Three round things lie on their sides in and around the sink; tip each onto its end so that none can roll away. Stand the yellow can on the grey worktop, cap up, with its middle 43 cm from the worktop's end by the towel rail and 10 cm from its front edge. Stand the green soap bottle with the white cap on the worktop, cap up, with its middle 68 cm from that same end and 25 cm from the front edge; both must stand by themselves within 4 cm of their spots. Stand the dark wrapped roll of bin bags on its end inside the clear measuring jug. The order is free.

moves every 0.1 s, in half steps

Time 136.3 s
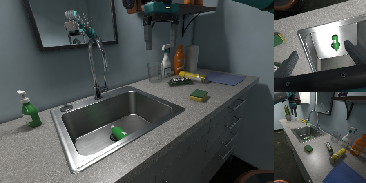C521 R521511378500600500420500440110

R503498499500500500494
R509502509499504502500
R518508522497512501488
R531518545494524504500
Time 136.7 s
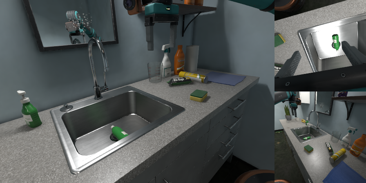C521 R522511379500600500419500441098

R544528564491536504494
R551536581490544506500
R557542591488548505500
R558544594488550505500
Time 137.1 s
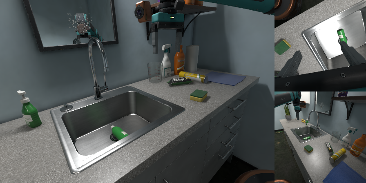C521 R529517392496600494408494462092

R559546597488552505500
R559546597488552505500
R561546598488552505500
R561546598488552505500
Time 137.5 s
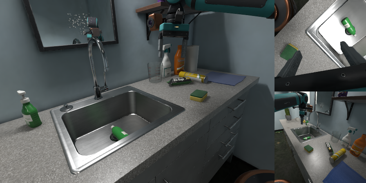C521 R537525407491599489401490489092

R560546599488552505500
R561546598488552505500
R560546599488552505500
R558546598488552505500
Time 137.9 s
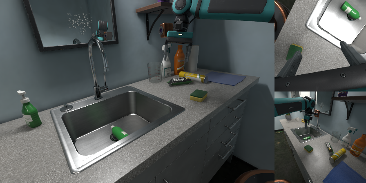C521 R546532422485598485402487517092

R560546599488554505500
R560548599488554505500
R560548599489552504500
R560548599489552504500
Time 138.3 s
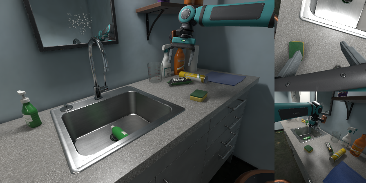C521 R555540437478596484411487545092

R560546599489552504500
R560548599488552505500
R559548601490552506500
R559550601488552505500
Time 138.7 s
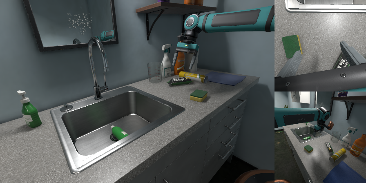C521 R563547453470594485427488568092

R559550601489552504500
R560552599489552504500
R561554598489552504500
R561554598489552504500
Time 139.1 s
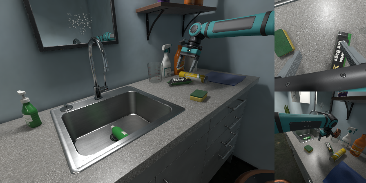C521 R572555468464593488449492586092

R561556598488552505500
R560556595487552504500
R557554591489550504500
R551546577489542504500
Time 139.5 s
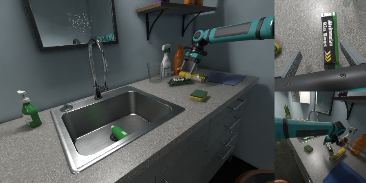C521 R580563481460591491471497596092

R542540564492534503500
R528528543495524502500
R517516524
hold
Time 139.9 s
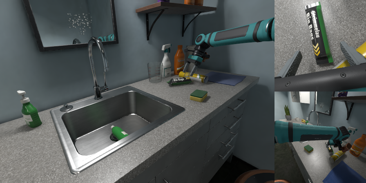C521 R585569490457590494487500599092

hold
hold
hold
hold
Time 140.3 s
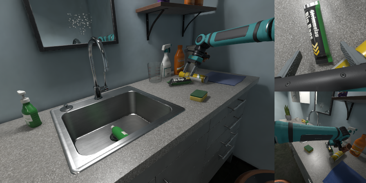C521 R586569490457590494487500599092

hold
R499494497
R500494496
hold
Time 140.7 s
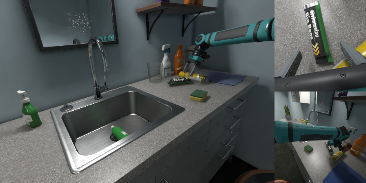C521 R585569490457590494487500599092

R500496496
hold
hold
R495520497499500506500
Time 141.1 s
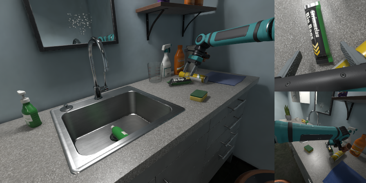C521 R585568490457590494487500599092

R488542496499500511500
R487564496498500513500
R485572495498500513500
R488566496
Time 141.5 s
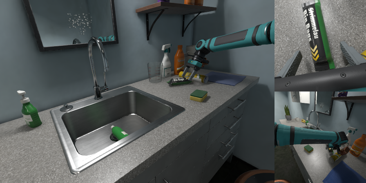C521 R583578489452587493487500599092

R491554496
R495534497501500503500
hold
hold
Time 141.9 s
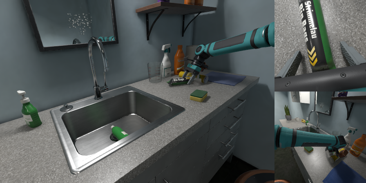C521 R582584489450586493487500599092

R501500498500500500460
R501498498500500500460
R501498498500500500460
R501498498500500500460
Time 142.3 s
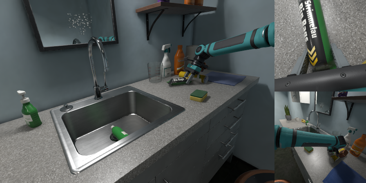C521 R582584489450586493487500599050

R499498497500500500490
R499498497500500500490
R499498497500500500490
hold
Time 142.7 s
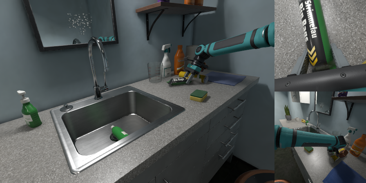C521 R582584489450586493487500599050

hold
hold
hold
R499476493505496498500
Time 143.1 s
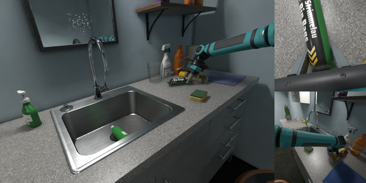C521 R582584489450586493487500599050

R498452490512492499500
R496422482521484497500
R494402477530480497500
R491394473538474496500
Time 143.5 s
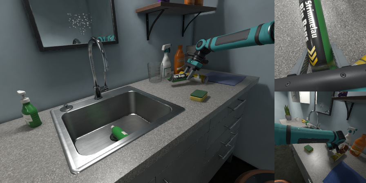C521 R582573487452588499479490597050

R488392471540472496500
R488394471543472495500
R487398473543472495500
R487402473545472496500
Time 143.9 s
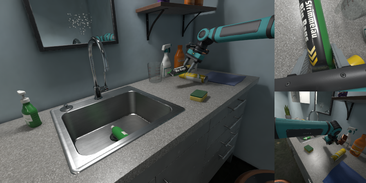C521 R580558483455588511464470588050

R488404476545472496500
R487408478545472496500
R485412481545472496500
R483416485546472494500
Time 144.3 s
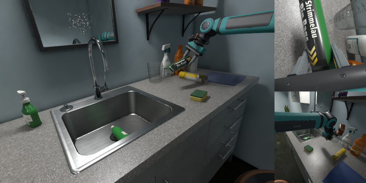C521 R578545480455585525451452573050

R482420487546472494500
R479426492546474494500
R479432496546474494500
R478440504546476494500
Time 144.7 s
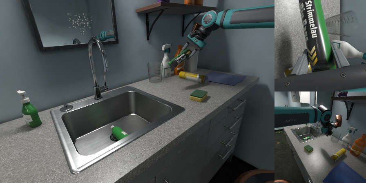C521 R574534479453580539439440552050

R476444508546476494500
R474446512546476494500
R471446512546476494500
R469448513547476492500
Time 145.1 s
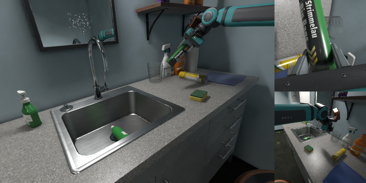C521 R570526481451571551432433528050

R466450514547476492500
R463452515547478490500
R462452517549478491500
R460456518549480491500
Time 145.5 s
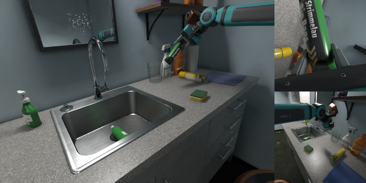C521 R565519484448560561426433502050

R457458519549480491500
R453462521547480490500
R452466525547480488500
R447468529546480485500
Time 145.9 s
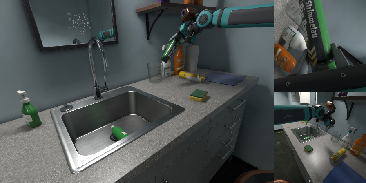C521 R557514488444547569423440478050

R446472536545480482500
R443476543542480479500
R441480551539478475500
R436486560537478471500
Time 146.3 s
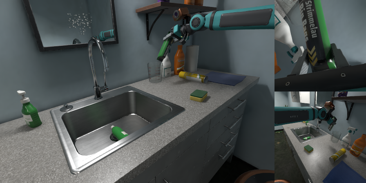C521 R548511495442538572420456458050

R437490567532478467500
R435496575528478462500
R437502580522478460500
R442506580516480459500
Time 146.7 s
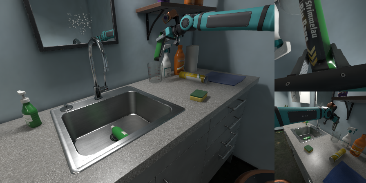C521 R538511506441540571420480444050

R447510579513484462500
R458508566508488466500
R469506554505490471500
R481502533
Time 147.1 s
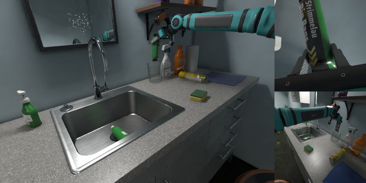C521 R532513516444546569421496439050

R492500516503496490500
hold
hold
hold
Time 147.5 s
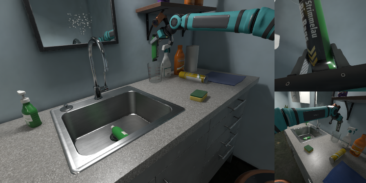C521 R531513518445548568422500437050

R501516498
R501538498
R501570498
R501594498
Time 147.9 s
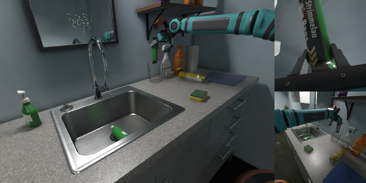C521 R531518518445548568422500437050

R501608498
R501614498
R504608497
R504598497
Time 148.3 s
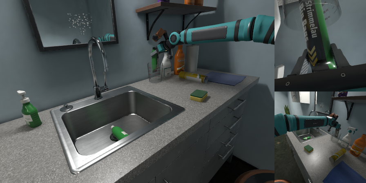C521 R531537518445548568422500437050

R504582497
R502568496
R501554498
R502540496
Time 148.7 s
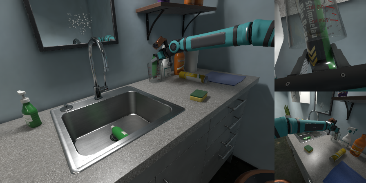C521 R531547518445548568422500437050

R501524498
hold
hold
R503498499
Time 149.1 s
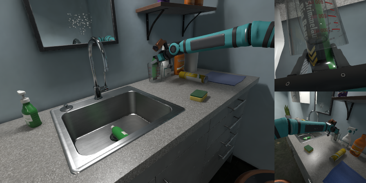C521 R531550518445548568422500437050

hold
hold
hold
hold
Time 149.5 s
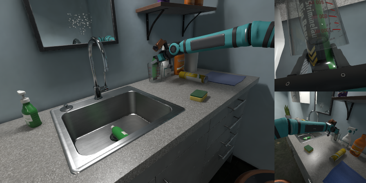C521 R531551518445548568422500437050

hold
hold
hold
R503498499
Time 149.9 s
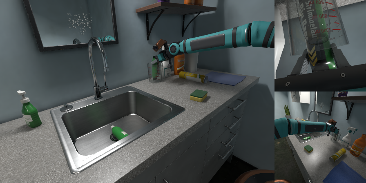C521 R531551518445548568422500437050

R503502499
R503508499
R502512496
R502512496
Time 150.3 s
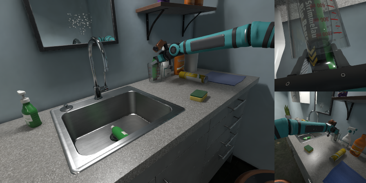C521 R531552518445548568422500437050

R502512496
R501512498
R501496498
hold
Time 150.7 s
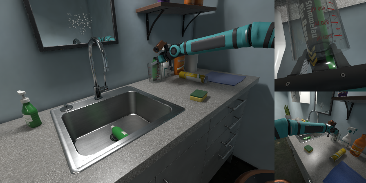C521 R531553518445547569422500437050

hold
hold
hold
hold
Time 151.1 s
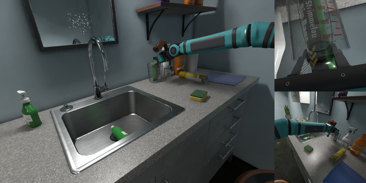C521 R531553518445548568422500437050

R501498498500500500513
hold
hold
hold
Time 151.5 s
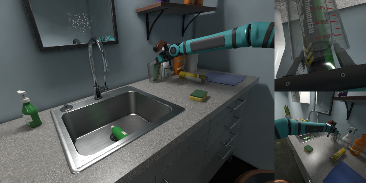C521 R531553518445548568422500437063

hold
hold
hold
hold
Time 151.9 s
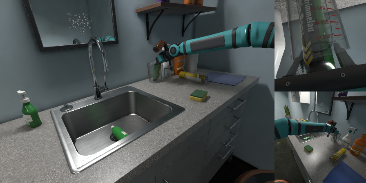C521 R531553518445548568422500437063

R513482484
R525466468
R542446438496500498500
R555436413493502496510
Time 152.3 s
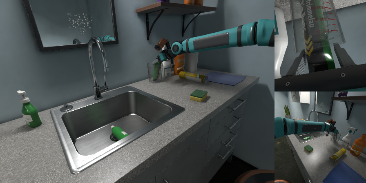C521 R534548513445549568422500437063

R557440387484502492500
R551452367477504488514
R531474354468504484500
R507492347461504480510
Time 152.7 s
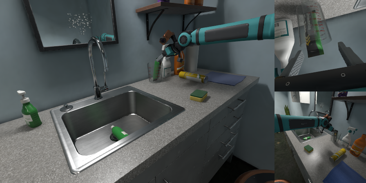C521 R541542494449559563421497439092

R478516348457502478500
R453532353455500478500
R432546363454498477500
R417556371453498478500
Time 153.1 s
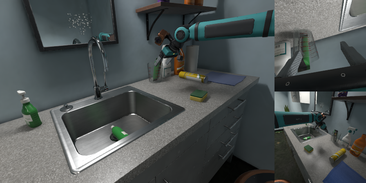C521 R535546472458577547420492441093

R406562379454498479500
R401564385456498480500
R397566388457496478500
R396566392457496478500
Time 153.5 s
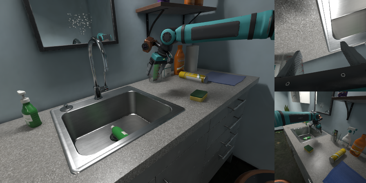C521 R520556455467590528419488442093

R394570395457496478500
R394574400458496477500
R397580406456496476500
R402590410455496473500
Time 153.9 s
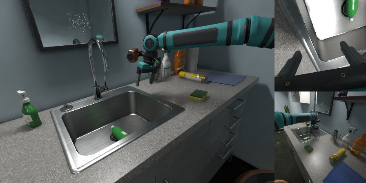C521 R504567440478597508419486443093

R408600416455496473500
R417610420456496471500
R422614423461494471500
R429616424464494469500
